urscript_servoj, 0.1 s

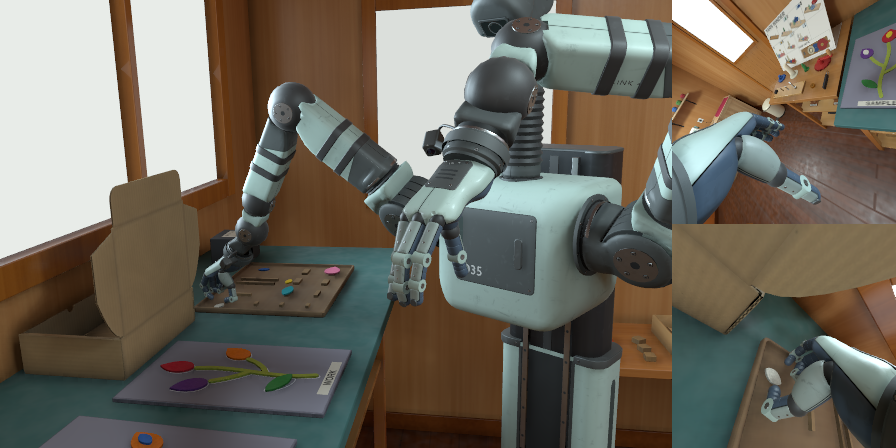R joints 149 32 -61 117 -4 15 16, 245 -634 16, 0 -2 -100, 22 -97 2, 22, tips 13 16 91, 13 63 92, 6 36 62, -8 34 55. L joints 153 30 59 100 69 -19 -23, 504 165 291, 0 0 -100, -100 0 0, 81, tips 13 10 103, 18 -89 104, 3 -89 105, -11 -90 102. Torso joints 679. Base. Camera 971 526 475, -67 -71 -21, -72 69 -3
servoj([2.6051, 0.5609, -1.0731, 2.0350, -0.0640, 0.2668, 0.2837]) # right
rq_move(187) # right
set_thumb([0.013, 0.016, 0.091]) # right
set_index([0.013, 0.063, 0.092]) # right
set_middle([0.006, 0.036, 0.062]) # right
set_ring([-0.008, 0.034, 0.055]) # right
servoj([2.6716, 0.5285, 1.0345, 1.7485, 1.2122, -0.3303, -0.3965]) # left
rq_move(0) # left
set_thumb([0.013, 0.010, 0.103]) # left
set_index([0.018, -0.089, 0.104]) # left
set_middle([0.003, -0.089, 0.105]) # left
set_ring([-0.011, -0.090, 0.102]) # left
set_torso([0.679])
set_base([0.000, 0.000, 0.0000])

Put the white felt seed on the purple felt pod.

servoj([2.5844, 0.5856, -1.0569, 2.0212, -0.0590, 0.2848, 0.2879]) # right
rq_move(195) # right
set_thumb([0.013, 0.017, 0.091]) # right
set_index([0.014, 0.060, 0.092]) # right
set_middle([0.006, 0.036, 0.061]) # right
set_ring([-0.008, 0.034, 0.056]) # right
servoj([2.6722, 0.5293, 1.0346, 1.7495, 1.2125, -0.3304, -0.3963]) # left
set_base([0.000, 0.000, 0.0005])
